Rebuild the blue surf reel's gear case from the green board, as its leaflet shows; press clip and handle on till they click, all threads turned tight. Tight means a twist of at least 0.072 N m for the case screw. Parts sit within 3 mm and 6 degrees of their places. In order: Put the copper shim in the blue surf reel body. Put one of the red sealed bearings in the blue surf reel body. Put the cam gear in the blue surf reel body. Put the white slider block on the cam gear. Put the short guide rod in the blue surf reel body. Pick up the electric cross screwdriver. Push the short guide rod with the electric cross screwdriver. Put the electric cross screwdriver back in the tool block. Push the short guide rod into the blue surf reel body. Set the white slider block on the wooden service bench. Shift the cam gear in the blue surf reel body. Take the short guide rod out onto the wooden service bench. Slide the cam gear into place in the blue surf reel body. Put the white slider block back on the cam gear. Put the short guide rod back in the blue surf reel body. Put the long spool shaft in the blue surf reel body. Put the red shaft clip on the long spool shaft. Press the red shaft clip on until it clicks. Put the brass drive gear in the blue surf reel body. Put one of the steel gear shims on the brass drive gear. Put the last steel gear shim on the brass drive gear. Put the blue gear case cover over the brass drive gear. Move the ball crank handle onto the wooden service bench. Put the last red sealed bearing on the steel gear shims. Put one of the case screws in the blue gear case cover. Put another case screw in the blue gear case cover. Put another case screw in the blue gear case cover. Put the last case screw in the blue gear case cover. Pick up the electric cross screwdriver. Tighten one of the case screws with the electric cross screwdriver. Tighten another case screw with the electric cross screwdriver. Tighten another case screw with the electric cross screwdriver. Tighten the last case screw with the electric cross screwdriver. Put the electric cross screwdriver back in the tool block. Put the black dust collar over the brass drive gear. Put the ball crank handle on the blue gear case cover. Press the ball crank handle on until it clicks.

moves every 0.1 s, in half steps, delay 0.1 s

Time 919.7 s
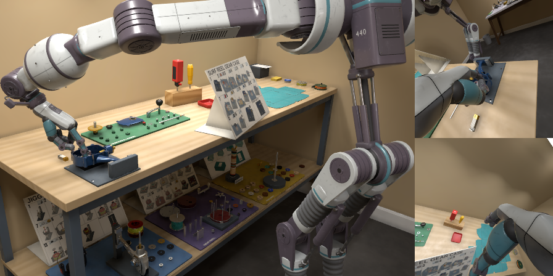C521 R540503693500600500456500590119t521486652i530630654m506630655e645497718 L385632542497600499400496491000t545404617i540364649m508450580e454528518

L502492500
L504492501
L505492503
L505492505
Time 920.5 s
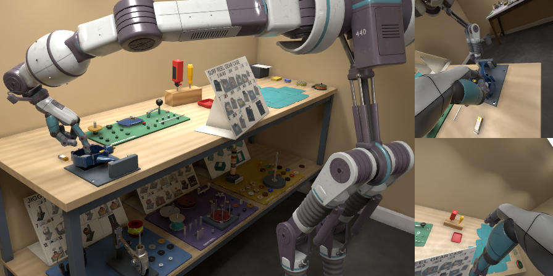C521 R540503693500600500456500590119t521486652i530630654m506630655e645497718 L387628544496600499400496491000t545404617i540364649m508450580e455526514

L507496515
L507498513
L506500509
L503500506
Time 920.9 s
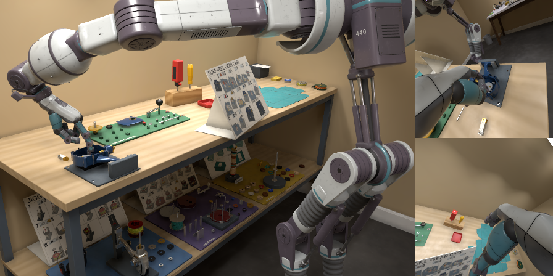C521 R540503693500600500456500590119t521486652i530630654m506630655e645497718 L389628547496600499400496491000t545404617i540364649m508450580e456525514

hold
hold
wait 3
L500480500
L500460500
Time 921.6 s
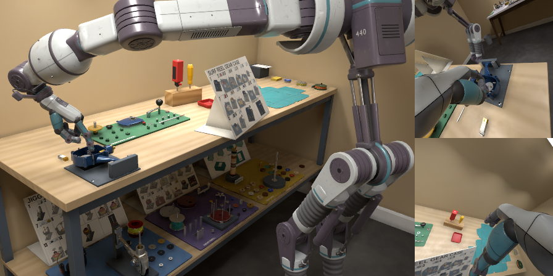C521 R540503693500600500456500590119t521486652i530630654m506630655e645497718 L389627547497600499400497491000t545404617i540364649m508450580e456525513

L502444500
L502444500
L500462500
L498486500
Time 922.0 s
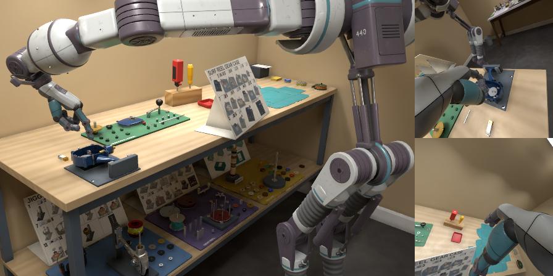C521 R540503693500600500456500590119t521486652i530630654m506630655e645497718 L389615547496600499400496491000t545404617i540364649m508450580e458522508

L498498502
hold
hold
hold
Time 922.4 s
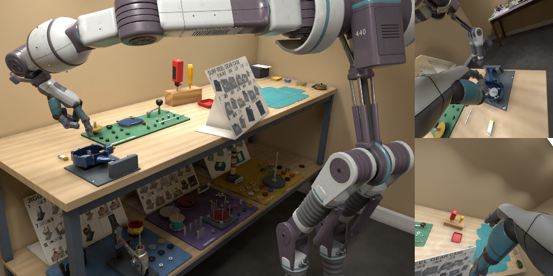C521 R540503693500600500456500590119t521486652i530630654m506630655e645497718 L389615548497600499400497491000t545404617i540364649m508450580e458522508

hold
Lt499508509i497501501m500500501
Lt496530527i491503503m500499504
Lt489574538i487505503m501499507
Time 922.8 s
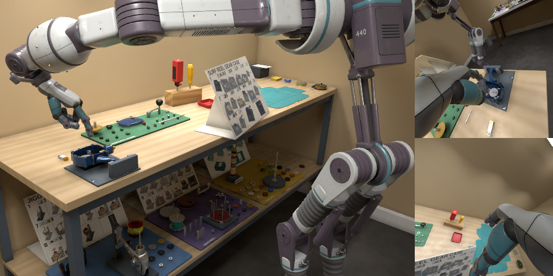C521 R540503693500600500456500590119t521486652i530630654m506630655e645497718 L389615547497600499400496491000t544408622i538364650m508450580e458522508

Lt482585529i489506503m501497510
Lt484578510i492505502
Lt487546497i494503501m500497506
Lt493524495
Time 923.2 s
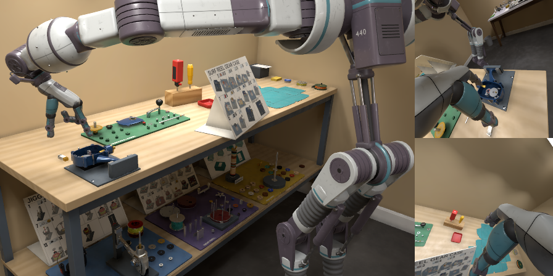C521 R540503693500600500456500590119t521486652i530630654m506630655e645497718 L389615547497600499400497491075t526504655i524370653m509447591e458522508

Li498500500
L498502502500502500500t498499500i499501500
L491514516500512500500t499492501i499504501
L482526532500522498500t499489501i499507502
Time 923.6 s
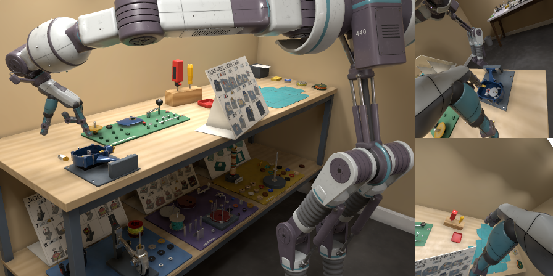C521 R540503693500600500456500590119t521486652i530630654m506630655e645497718 L389615548497600499400496492081t522511653i522373654m508446593e457522509

L477534539500530498500t500489500i500507500
L477534537500536498500t500489500i500508500
L481532530498538500500t500489500i500509499
L486526523498538500500t500489500i500508499e485514552
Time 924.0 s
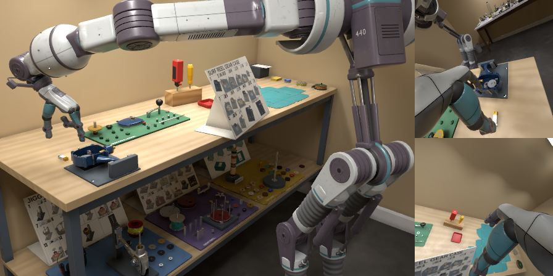C521 R540503693500600500456500590119t521486652i530630654m506630655e645497718 L384622556498600501401498516061t522497653i521384655m508446593e453527522

L491522516498538498500t500489500i500509500e492508542
L491518516500538498500t500490500i500510500e494508534
L492518514498538500500t500490500i500511500e496506521
L492516512498536500500t500491500i500511500e497504517
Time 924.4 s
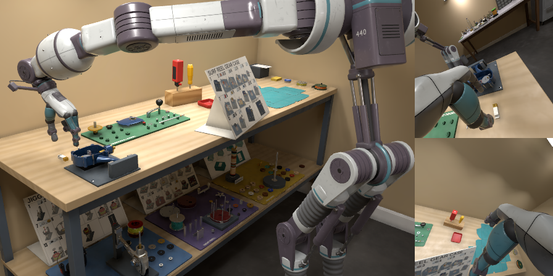C521 R540503693500600500456500590119t521486652i530630654m506630655e645497718 L382627559500600501410500543043t521484653i521396655m508446593e451530531

L495510507498528500500t500492500i500511500
L498506502500516500500t500492500i501511500
L500502500500508500500t500491500i501511500
Lt500491500i501510500
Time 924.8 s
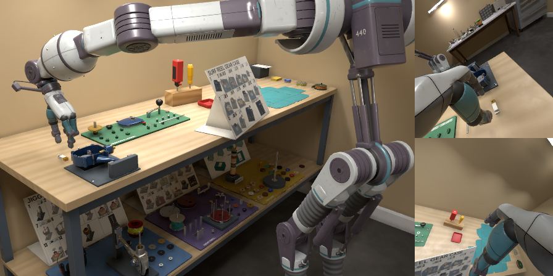C521 R540503693500600500456500590119t521486652i530630654m506630655e645497718 L381629560500600500419500558026t521474653i522410655m508446593e451531533

Lt500499499i500503499
Lt500501500i500501500
Lt500499500i500502500
Lt500497500
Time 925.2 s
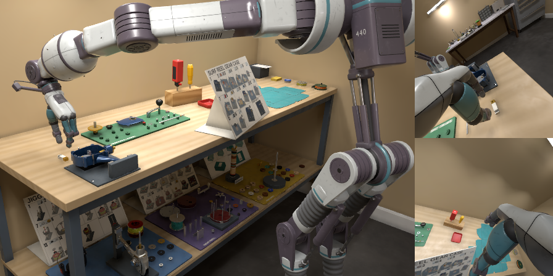C521 R540503693500600500456500590119t521486652i530630654m506630655e645497718 L381629560500600500419500559020t521470653i523415654m508446593e451531533

Lt500499500i500501500
Lt500495499i500504499m500500498
Lt500499500i500501500m500500501
Lt500498500i500501500m500499500
Lt500497499i500503499m500500498
Lt500500501i500499500m500500501
Lt500499500i500501500m500500501
Lt500497500i500502500m500500498
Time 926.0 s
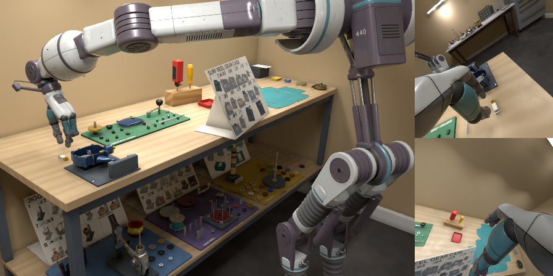C521 R540503693500600500456500590119t521486652i530630654m506630655e645497718 L381629560500600500419500559012t521465653i523420654m509446592e451531533

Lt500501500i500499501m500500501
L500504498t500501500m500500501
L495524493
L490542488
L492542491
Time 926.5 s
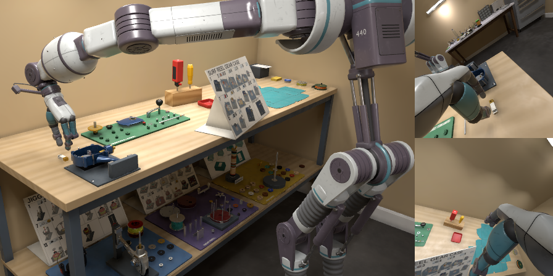C521 R540503693500600500456500590119t521486652i530630654m506630655e645497718 L380633559500600500419500559013t521466653i523418655m509446593e451532535

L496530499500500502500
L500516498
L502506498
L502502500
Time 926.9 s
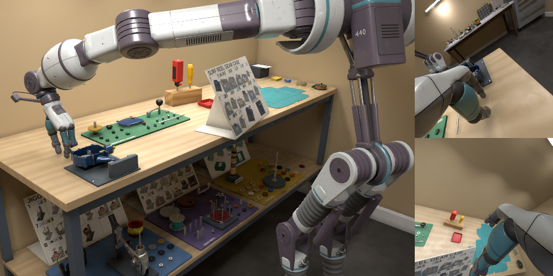C521 R540503693500600500456500590119t521486652i530630654m506630655e645497718 L380638559500600500419500559013t521466653i523418655m509446593e451535538

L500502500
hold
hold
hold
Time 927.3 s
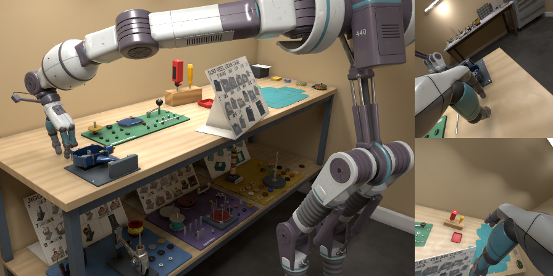C521 R540503693500600500456500590119t521486652i530630654m506630655e645497718 L380639559500600500419500559013t521466653i523418655m509446593e451535538

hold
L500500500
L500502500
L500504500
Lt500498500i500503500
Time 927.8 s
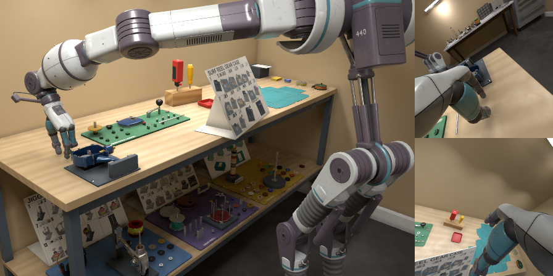C521 R540503693500600500456500590119t521486652i530630654m506630655e645497718 L380639559500600500419500559013t521466653i523418655m509446593e451536538

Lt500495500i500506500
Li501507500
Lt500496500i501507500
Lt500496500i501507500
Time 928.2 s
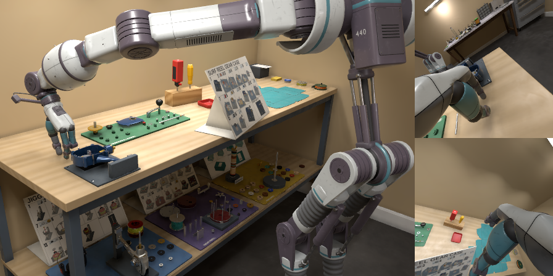C521 R540503693500600500456500590119t521486652i530630654m506630655e645497718 L380639559500600500419500559007t521462653i523423655m509446593e451536538

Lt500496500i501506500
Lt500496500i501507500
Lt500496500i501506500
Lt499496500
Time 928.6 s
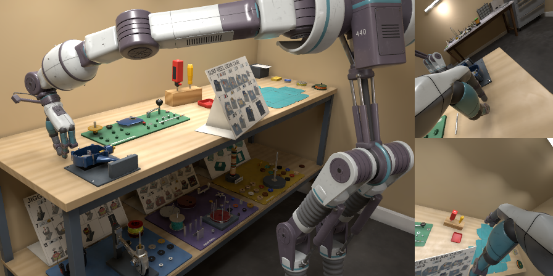C521 R540503693500600500456500590119t521486652i530630654m506630655e645497718 L380639559500600500419500559000t522458653i525430656m509446593e451536538

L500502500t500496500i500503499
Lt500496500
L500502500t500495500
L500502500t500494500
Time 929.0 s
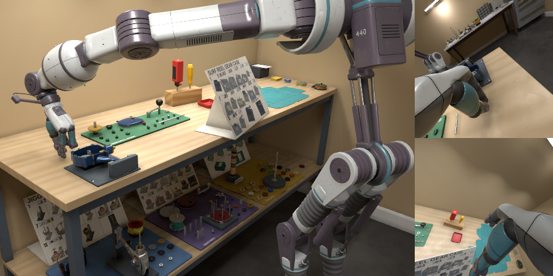C521 R540503693500600500456500590119t521486652i530630654m506630655e645497718 L380639559500600500419500559000t521454653i525437655m509446593e451536538

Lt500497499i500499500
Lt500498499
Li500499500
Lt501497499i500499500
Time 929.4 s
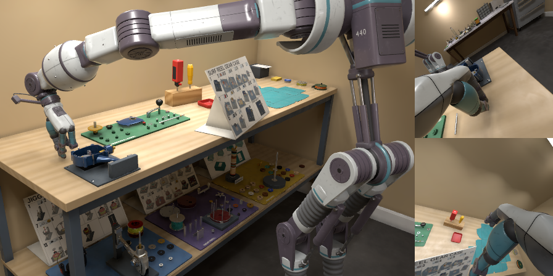C521 R540503693500600500456500590119t521486652i530630654m506630655e645497718 L380640558500600500419500559000t521454654i525437654m509446593e451536539

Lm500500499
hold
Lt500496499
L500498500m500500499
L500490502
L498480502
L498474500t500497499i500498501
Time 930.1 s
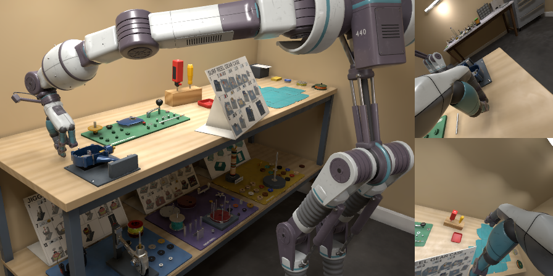C521 R540503693500600500456500590119t521486652i530630654m506630655e645497718 L380638559500600500419500559000t521454654i526438654m509446591e451535538

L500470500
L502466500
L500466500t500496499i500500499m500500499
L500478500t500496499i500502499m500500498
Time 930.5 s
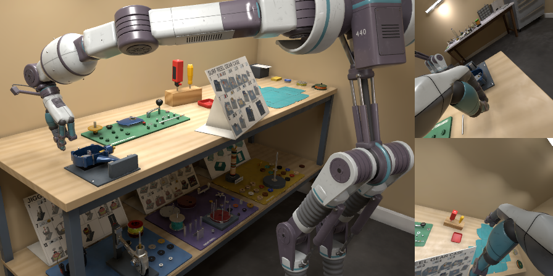C521 R540503693500600500456500590119t521486652i530630654m506630655e645497718 L380631559499600500419500559000t521453653i526436655m509446591e451532535

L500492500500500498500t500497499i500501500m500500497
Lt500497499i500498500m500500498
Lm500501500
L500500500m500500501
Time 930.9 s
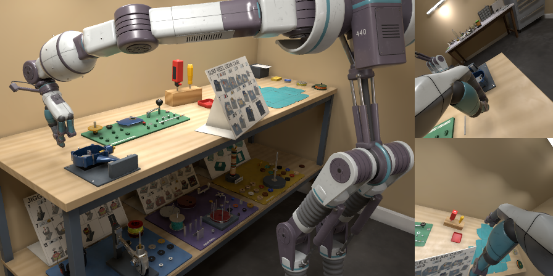C521 R540503693500600500456500590119t521486652i530630654m506630655e645497718 L380629559500600500419500559000t521453653i526437655m509446589e451531534

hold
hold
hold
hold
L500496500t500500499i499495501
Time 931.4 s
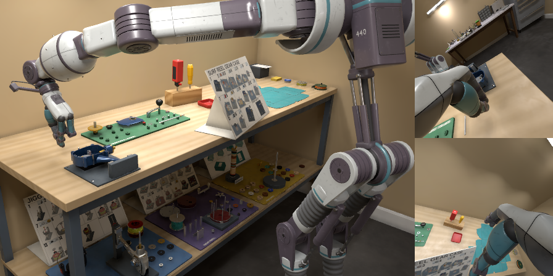C521 R540503693500600500456500590119t521486652i530630654m506630655e645497718 L380629559500600500419500559000t521454653i526438654m509446590e451531534

L500492500t500507500i498487502m500500502
L500488500t500512500i498482502m500500503
L500492500t501512500i498480501
L500496500i498486499
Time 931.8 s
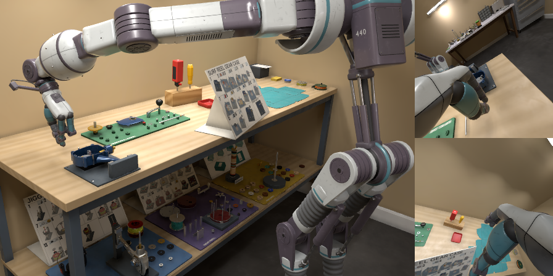C521 R540503693500600500456500590119t521486652i530630654m506630655e645497718 L380628559500600500419500559001t521459653i525430657m509446591e451531533

Li499493499
Lt500501500i499498499
L500502502
L505506505
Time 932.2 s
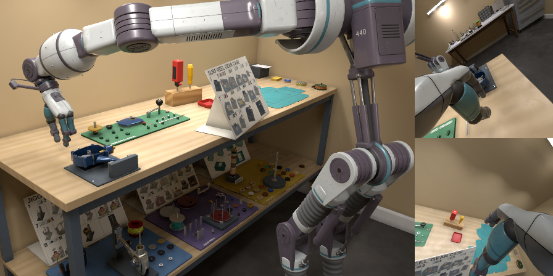C521 R540503693500600500456500590119t521486652i530630654m506630655e645497718 L380627559500600500419500559015t521467653i523417655m509446593e451530533

L508512509t500499500
L505510507500500502500
hold
hold
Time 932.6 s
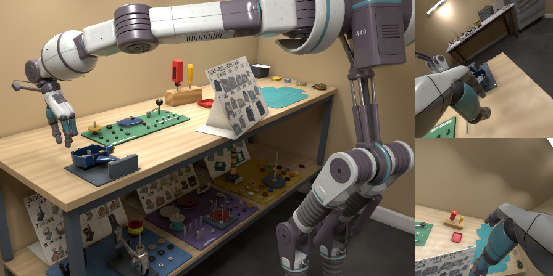C521 R540503693500600500456500590119t521486652i530630654m506630655e645497718 L381629560500600500419500559015t521467653i523417655m509446593e451531533

L502500500
hold
hold
L500496500500494500500t500499500i500501500
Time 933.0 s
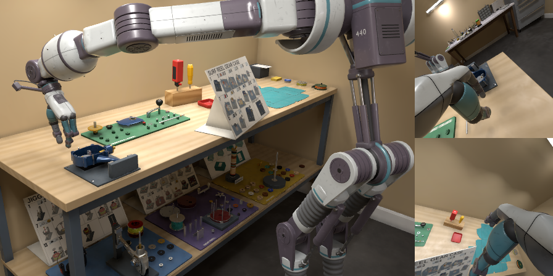C521 R540503693500600500456500590119t521486652i530630654m506630655e645497718 L381629560499600500419499559015t521466653i523417655m509446593e451531533

L500492502500488500500t500498500i500502500
L502490502500482498500t501494499i501505499m500500497
L505490503500478498500t500499500i500500499m500500501
L507492505500476500500i500499500m500500501
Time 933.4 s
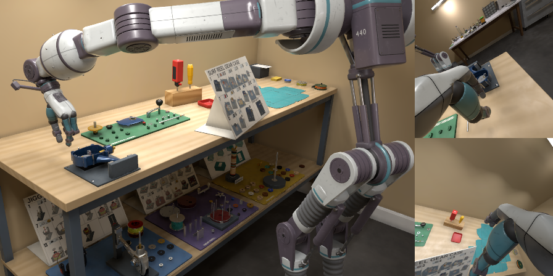C521 R540503693500600500456500590119t521486652i530630654m506630655e645497718 L381628560500600500415500552012t522464653i523419655m509446592e451531533

L509492504500476500500
L511492504500474500500
L511494504502472500500
L511496504502472498500
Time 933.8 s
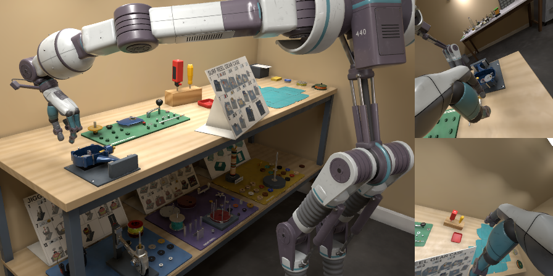C521 R540503693500600500456500590119t521486652i530630654m506630655e645497718 L383626561500600499406500535012t522464653i523418655m509446593e451531532

L511496504500472498500
L511496506500472500500
L511498506502472500500
L511498506502470500500
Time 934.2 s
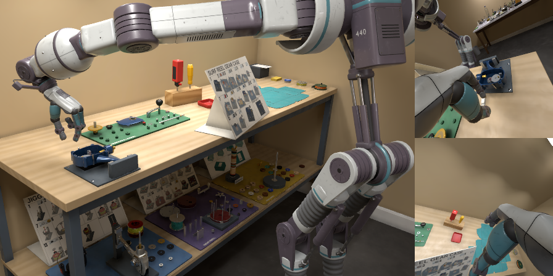C521 R540503693500600500456500590119t521486652i530630654m506630655e645497718 L386625563500600499401500515012t522464653i523418655m509446593e452530529

L513498506502470498500
L513498506502470498500
L513500506500472500500
L511500504500472500500
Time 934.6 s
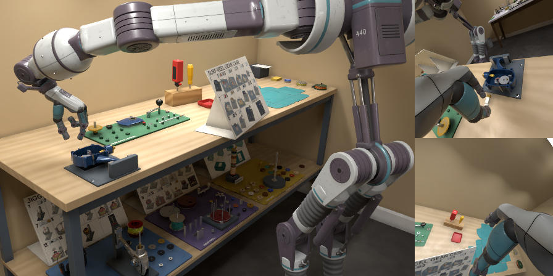C521 R540503693500600500456500590119t521486652i530630654m506630655e645497718 L388625564501600500400501492012t522464653i523418655m509446593e453529524

L513500504502470500500
L513502506502470500500
L513502506502470500500
L511504506502472500500
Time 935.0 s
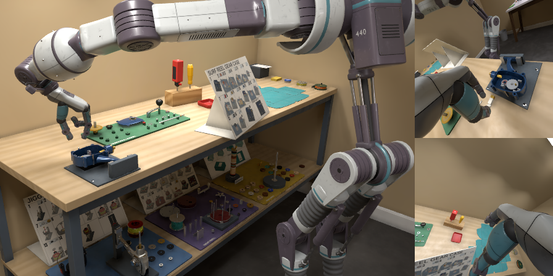C521 R540503693500600500456500590119t521486652i530630654m506630655e645497718 L391625565501600499404500470012t522464653i523418655m509446593e454527518

L511504506502472500500
L511504506502472500500
L511506506502472500500
L511506504502472500500
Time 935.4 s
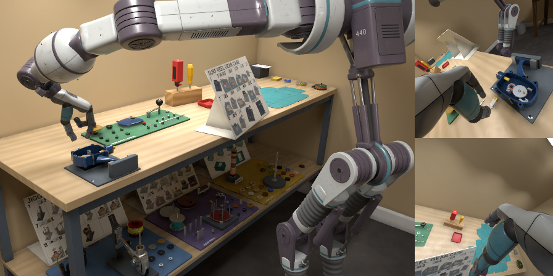C521 R540503693500600500456500590119t521486652i530630654m506630655e645497718 L394626567501600500413501451012t522464653i523418655m509446593e456525513

L511506504502472500500
L509508502502474500500
L507510503502476500500
L507512503502478500500
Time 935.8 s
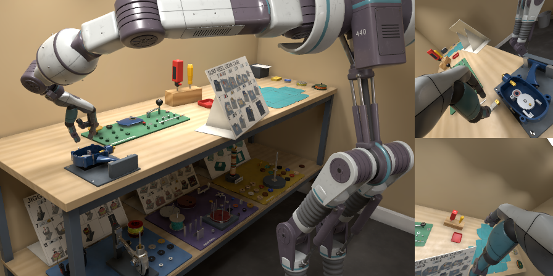C521 R540503693500600500456500590119t521486652i530630654m506630655e645497718 L396628568501600500425501434012t522464653i523418655m509446593e458522507

L504512501502480500500
L502510502502486502500
L502506500500492502500
L502504500500496500500
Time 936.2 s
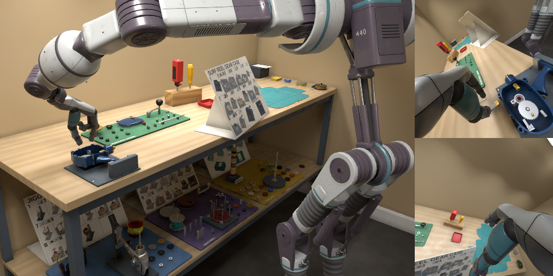C521 R540503693500600500456500590119t521486652i530630654m506630655e645497718 L397630568501600501436502424012t522464653i523418655m509446593e459521504

hold
hold
hold
hold
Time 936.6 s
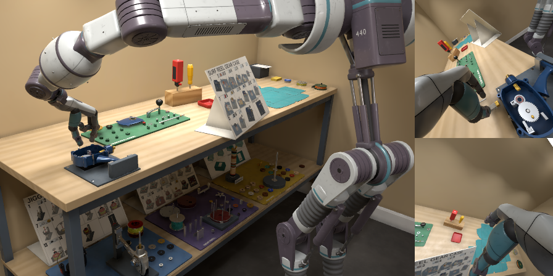C521 R540503693500600500456500590119t521486652i530630654m506630655e645497718 L397631568501600501437502422012t522464653i523418655m509446593e460521504

L503514495500490500500i500499500
L507528493500480502500t500496499i500503499m500500499
L507534495500484502500t499500500i499500500m499500500
L504530499t500499500m500500499
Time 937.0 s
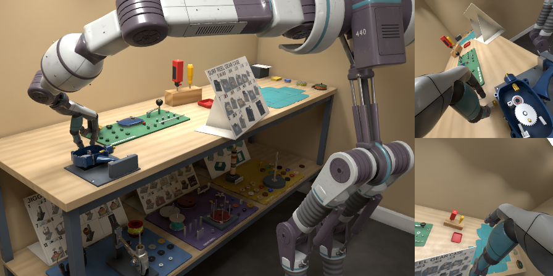C521 R540503693500600500456500590119t521486652i530630654m506630655e645497718 L398634567501600501444501417010t522463653i523419654m509446593e460520502

L500528502t500497500i500502500m500500498
L498522500t501493498i501506498m501501496
L500514500i501507498
L500506500t500504501i500498501m500500502
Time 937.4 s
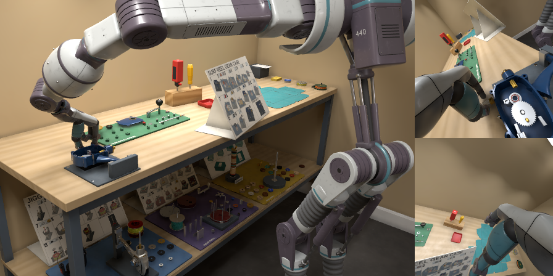C521 R540503693500600500456500590119t521486652i530630654m506630655e645497718 L398640567501600501445502417002t522458651i524424653m509446589e459522504

L500502500i499495502
hold
hold
Lt500496500i500503500
Lt500494500i501505500
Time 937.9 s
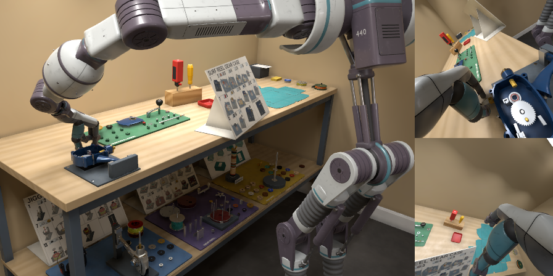C521 R540503693500600500456500590119t521486652i530630654m506630655e645497718 L398640567501600501445501417011t522464653i523419655m509446592e459522505

Lt500494500
Lt500495500i501505500
Lt499495500i500504500
Lt499495500i500504500
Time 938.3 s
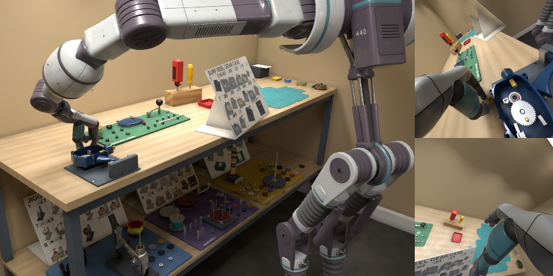C521 R540503693500600500456500590119t521486652i530630654m506630655e645497718 L398640567501600501445501417003t522458653i524424655m509446593e459522505

Lt500499499i500501499
Lt501496498i501505498m500500499
Lt501493497i501509497m500501496
hold
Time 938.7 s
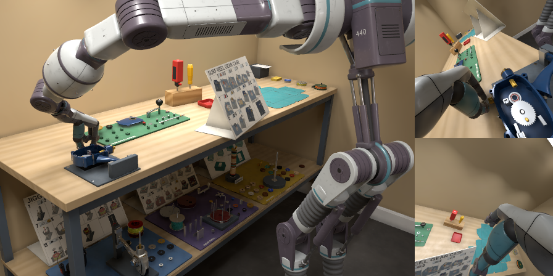C521 R540503693500600500456500590119t521486652i530630654m506630655e645497718 L398640567501600501445501417000t521456653i524426655m509446592e459522505

Lm500500496
Li501507498m500500496
Lt501492498m500500496
Lm500500496
